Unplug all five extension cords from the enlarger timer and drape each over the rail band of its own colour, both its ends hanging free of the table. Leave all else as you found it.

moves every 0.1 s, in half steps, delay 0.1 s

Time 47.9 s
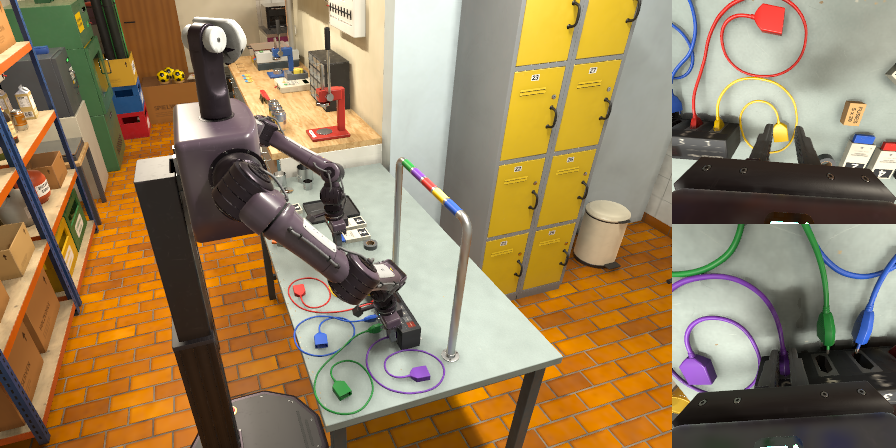C532 R529775514516599505470500595013e499663450 L489747601506600502469500595030e425645633

R468510491e497502497
R483518501500500500518
R489514504
hold
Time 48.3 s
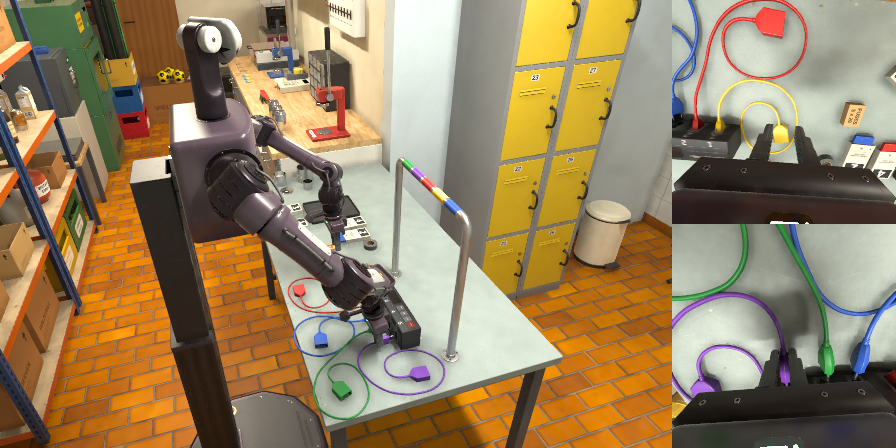C532 R520777511514599504469500595012e497664447 L488746600507600502470500595030e425645632

hold
hold
hold
hold
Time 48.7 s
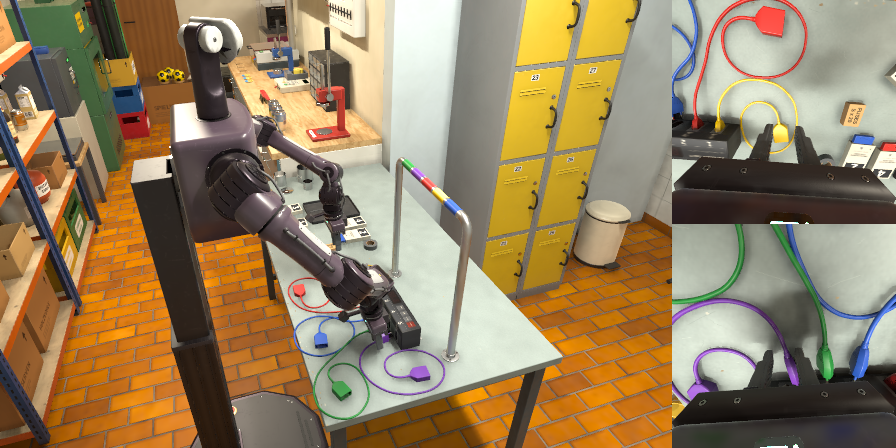C532 R519778511514599504469500595030e497665448 L488746600507600502470500595030e425645632

hold
hold
R498478499
R500454494500498500504
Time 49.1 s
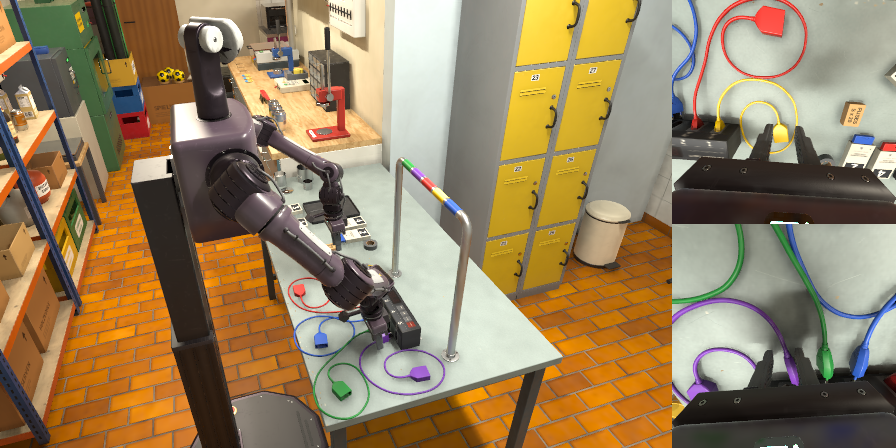C532 R519777511514599504469500595030e497665448 L488746601507600502470500595030e425645632

R503430481502488501500
R506412463502478504515 L501500496
R510414437503464503500e518436420 L509506481
R515424417505452504511 L519514463501500498500
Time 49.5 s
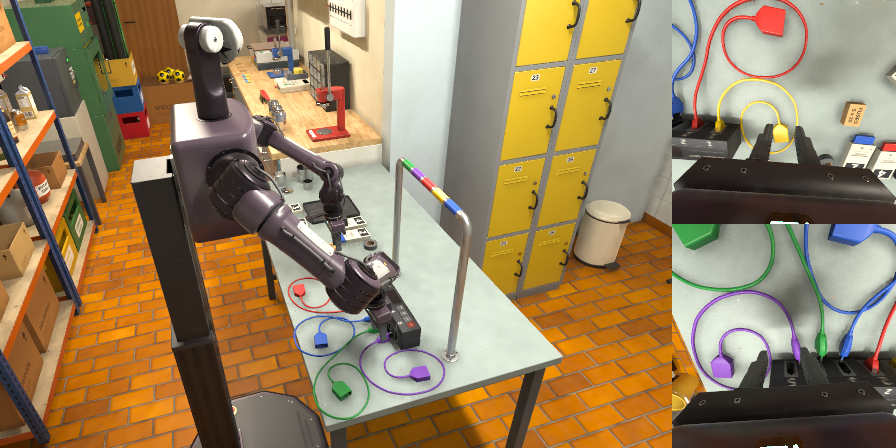C532 R521760506512599507458499591045e499658437 L489747600507600502469500595030e425646632

R515430407506446505500 L533522441
R514434408507446504510 L545528425501500496500e557534460
R514434411507446501500 L551532417e562534451
R516432410508446499510 L553532416501500496500e563538441
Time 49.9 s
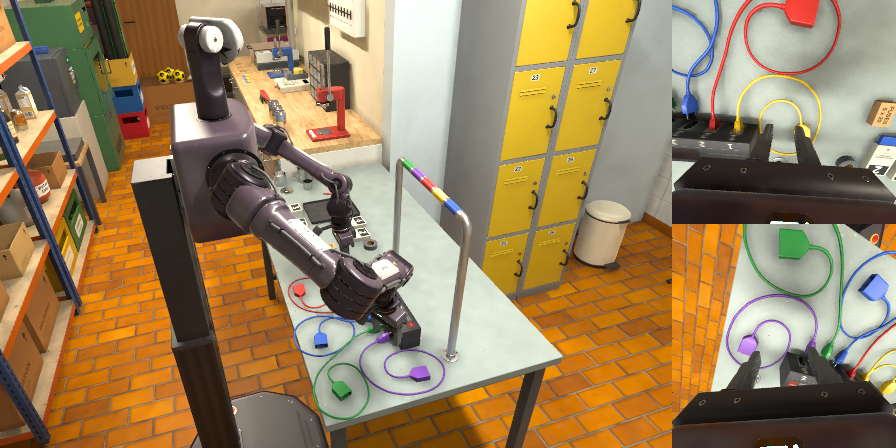C532 R524745486505599515426494567066e498642417 L497752586508600503470500595030e434652626

R514434411508446499500 L551534415501500496500e560536435
R513434410510446498511 L551534412501500496500e558532428
R514434411511448496500 L553532413501500496500e556528424
R514434411512448495510 L549532418501500496500e550524422
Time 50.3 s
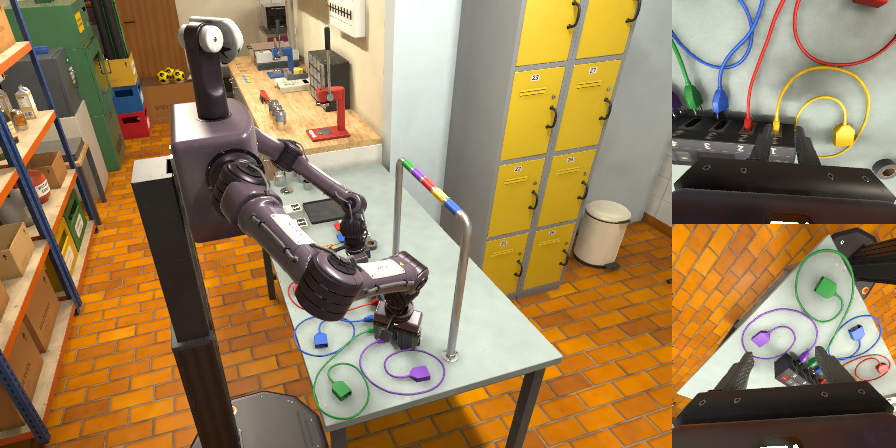C532 R527730466499597523405491530087e489628401 L509760567511599503469500595030e448659611

R514434411512448495500 L541530435501500496500
R514434414514448493509 L530530454
R512438420514452493500 L517536478500500497500
R511446430511458494503 L508540494
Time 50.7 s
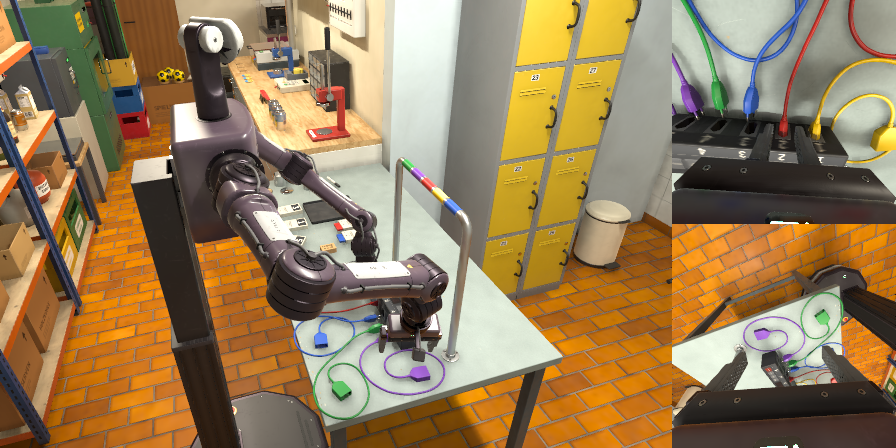C532 R531715446492594532401495490107e478619393 L518767553512599504469500595030e457664596

R508460448508468494500 L504538501
R504472466507480495500 L502534501500500500470
R500486484504490498500 L500520503
hold
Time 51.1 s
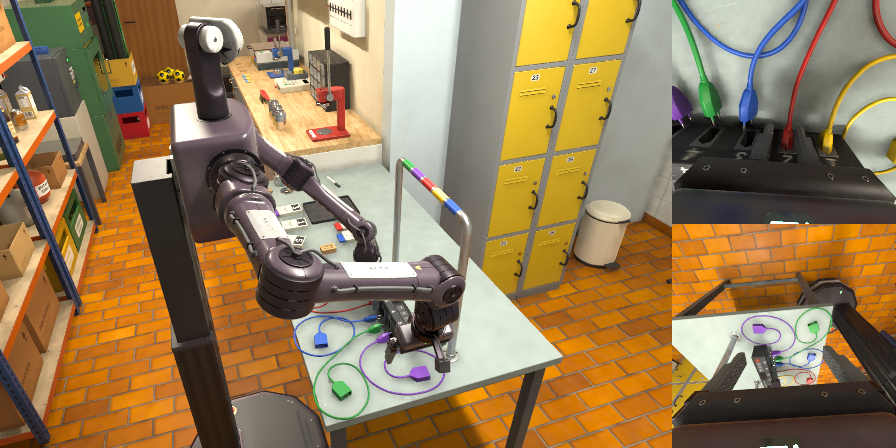C532 R533707436489593536405500470110e474616391 L519775553512599505469499595030e458666589

R497500503
hold
hold
hold
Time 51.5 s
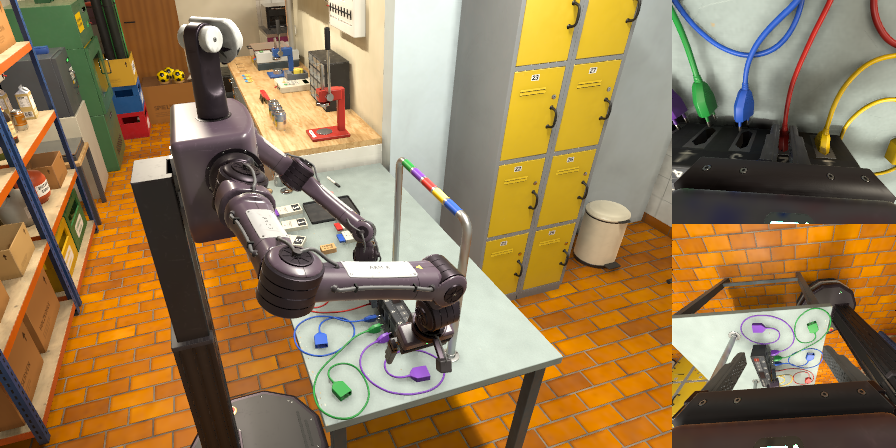C532 R533706436488593536405500469110e474616391 L519775554513599505469499595012e458666589

hold
hold
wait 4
R497500503
hold
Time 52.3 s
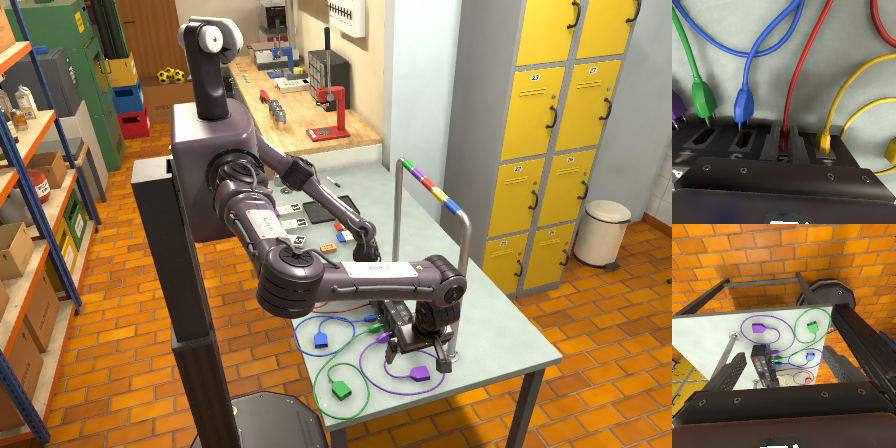C532 R533707436488593536405500469110e474616391 L519775554513599505469499595012e458666589

R497500500
hold
L499500492
L489500488
L476500484
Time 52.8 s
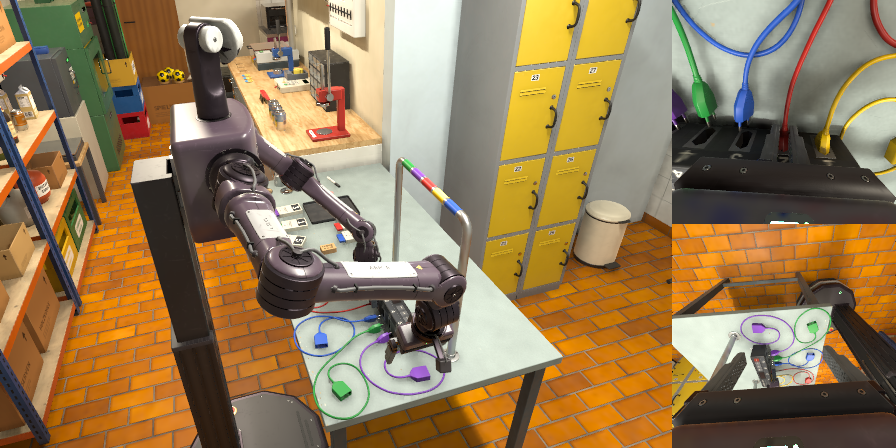C532 R533707436488593536405500469110e474616391 L519775554513599505469499595012e458666589

L462500480
L450500475
L446500474e487504512
L460502478
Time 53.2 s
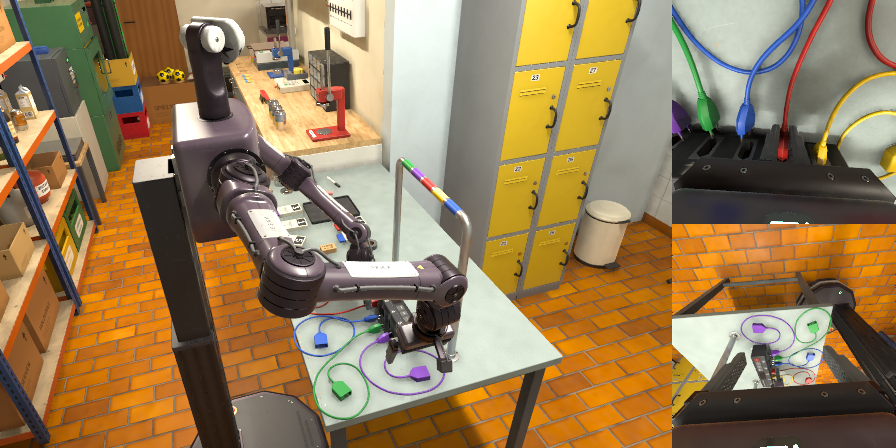C532 R533707436488592536405500469110e474616391 L512775551513599505469500595012e454667592

L477512490
L484518491500500500518
L490512494
L494502498
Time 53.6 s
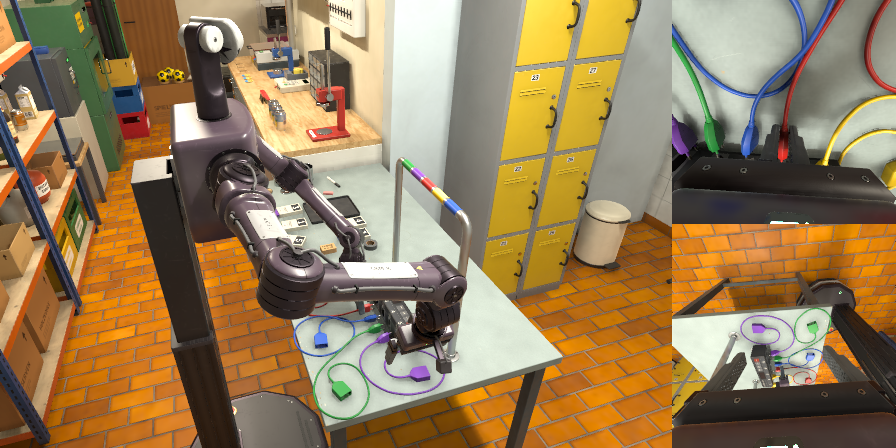C532 R533707436488592536405500469110e474616391 L508778549513599505469500595012e453669593

hold
hold
hold
hold
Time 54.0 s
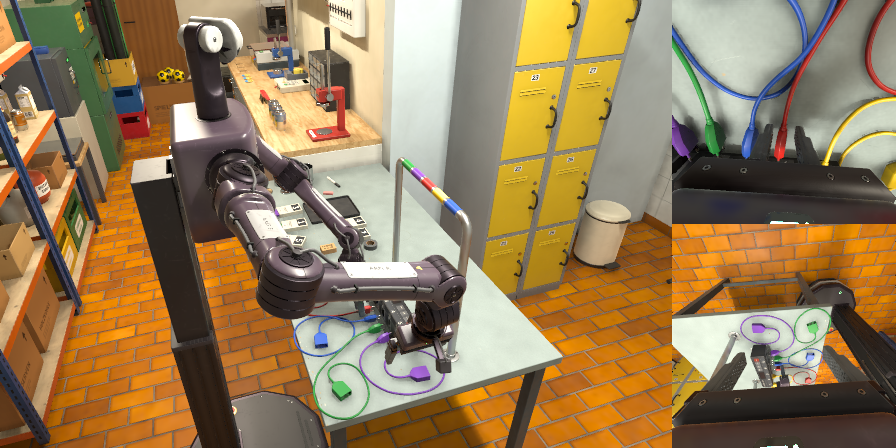C532 R533707436488592536405500469110e474616391 L507778548513599505469500595030e452669593

hold
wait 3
L497500503
hold
L497500503
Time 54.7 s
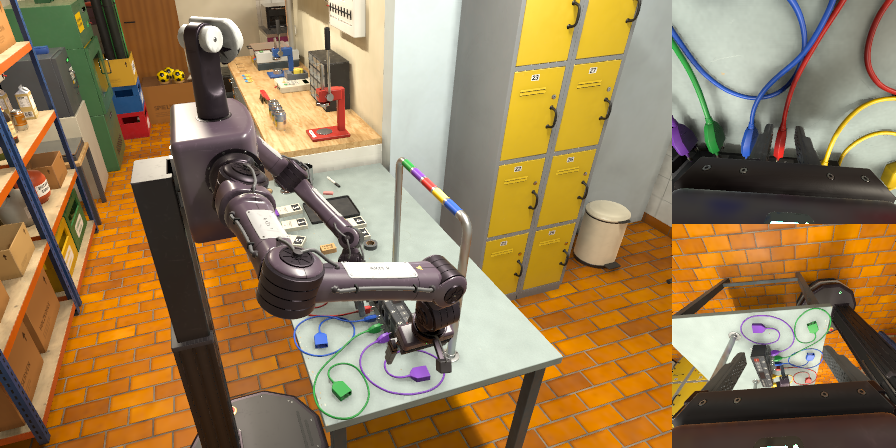C532 R533707436488592536405500469110e474616391 L507778549513599505469500595030e452669593

hold
hold
L499484502
L502464504
L507448517
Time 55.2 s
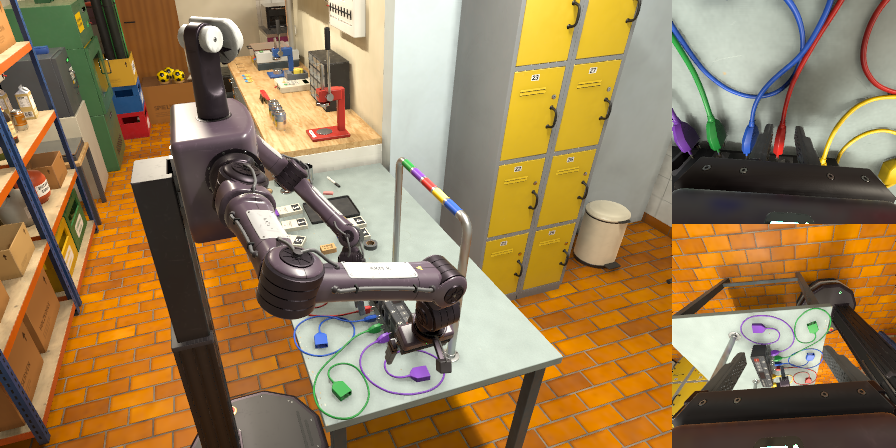C532 R533707436488592536405500469110e474616391 L507775549513599505469500595030e452669594

L511444533
L516462557e501476538
L522486572e502476534
L518506564
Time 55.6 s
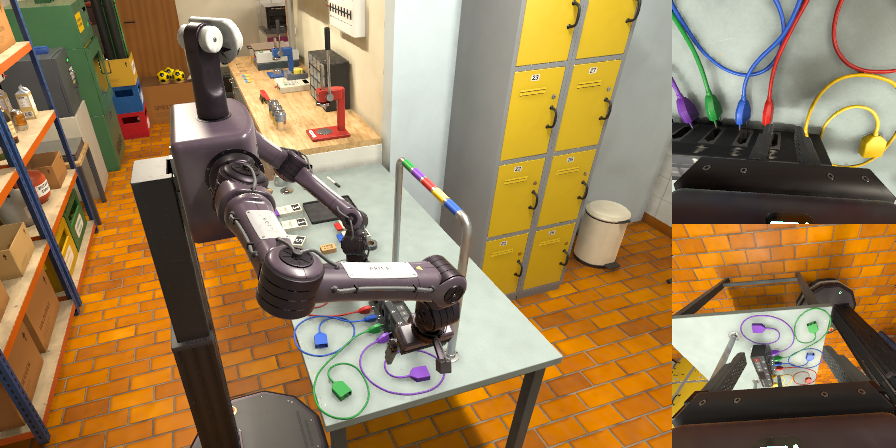C532 R532707436488592536405500469110e474616391 L511765558513599505469500595030e452664602

L514518544
L507528522
L503534508
L502534501
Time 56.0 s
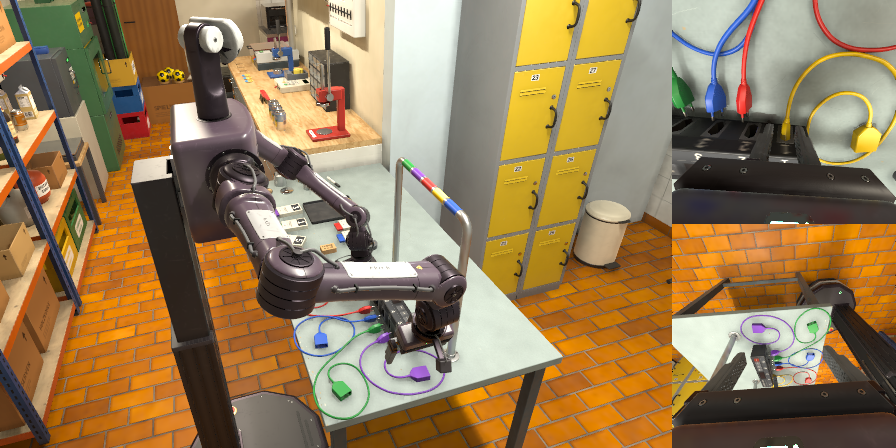C532 R533707436488593536405500469110e474616391 L514770567513599505469500595030e452663604

L502530501
L502518501
hold
hold
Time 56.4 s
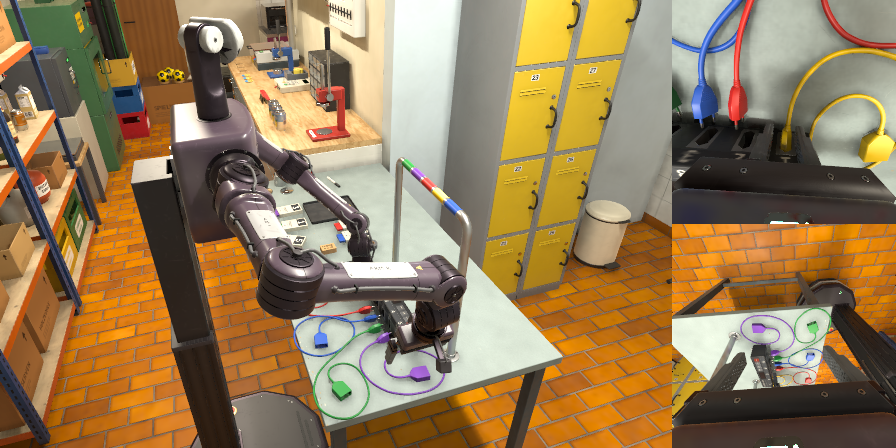C532 R533707436488592536405500469110e474616391 L515775567513599505469500595030e453665600

L497500500500500500470
hold
hold
hold
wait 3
